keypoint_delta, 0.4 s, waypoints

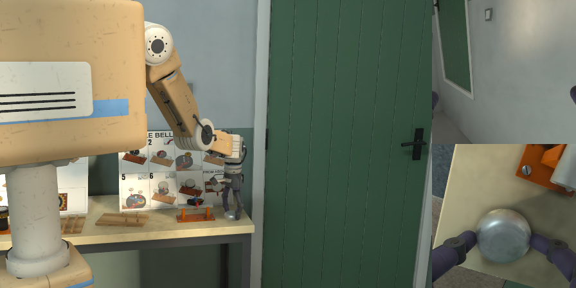R 61 532 1357, 0 100 0, -47 0 88, 50, tips 0 -35 146, 0 33 146. L -784 -64 966, 60 7 80, -80 4 60, 126, tips 0 75 146, 0 -74 147. Base. Camera 553, 0 21 98, 100 -1 0

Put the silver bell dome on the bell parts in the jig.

R497453500501500521493499479t500512498i500483496 L500500500500500500500500500 B500500500
